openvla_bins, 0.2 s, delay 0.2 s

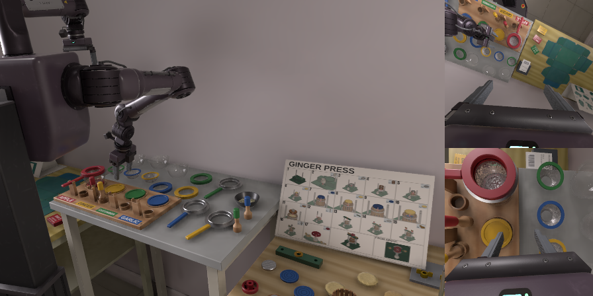R -418 102 1483, -16 82 55, 46 -43 78, 66. L -590 -337 1487, 7 94 34, -97 -2 26, 110. Base. Camera 636, -7 -94 -33

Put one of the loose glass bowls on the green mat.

146 112 155 133 133 108 69 128 128 128 128 128 128 255 128 128 128
